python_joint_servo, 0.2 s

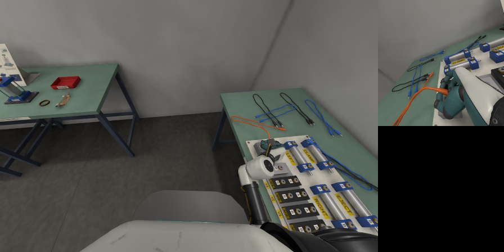R joints -17 11 112 -50 -56 141, 411 -386 87, 88 -10 -47, -12 -99 0, 3, tips 19 33 107, 19 56 107, 6 46 62, -10 43 56, -22 42 51. Torso joints 409. Base. Head 2 52. Camera 69 -1 644, 61 2 -79, 3 -100 0
arm.servo_j([-0.295, 0.192, 1.948, -0.869, -0.985, 2.468])
arm.gripper.move(0.003)
arm.move_thumb(0.019, 0.033, 0.107)
arm.move_index(0.019, 0.056, 0.107)
arm.move_middle(0.006, 0.046, 0.062)
arm.move_ring(-0.010, 0.043, 0.056)
arm.move_little(-0.022, 0.042, 0.051)
torso.move(0.409)
base.move(0.000, 0.000, 0.000)
head.move(0.030, 0.905)

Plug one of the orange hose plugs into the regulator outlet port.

arm.servo_j([-0.253, 0.186, 1.898, -0.873, -0.972, 2.470])
arm.gripper.move(0.000)
arm.move_thumb(0.020, 0.044, 0.102)
arm.move_index(0.021, 0.047, 0.102)
arm.move_ring(-0.011, 0.043, 0.055)
